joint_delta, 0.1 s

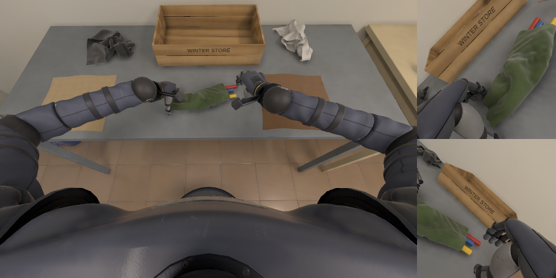R joints 47 49 -72 120 8 -60 67, 536 -128 94, 33 8 -94, 91 23 34, 50, tips 15 14 124, 21 79 125, 4 79 125, -13 80 122, -28 82 109. L joints 52 45 -77 105 31 -59 57, 539 154 18, 0 0 -100, -98 22 0, 85, tips 14 3 125, 21 -97 126, 4 -96 125, -13 -97 121, -27 -96 107. Torso joints 708. Base. Head 0 66. Camera 110 0 596, 41 0 -91, 0 -100 0

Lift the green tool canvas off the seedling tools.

R494504500502491508503501t500500500i500500500m500500500r500500500l500500500 L497499500499497502501499t500500500i500501500m500501500r500500500l500498500 B500500500
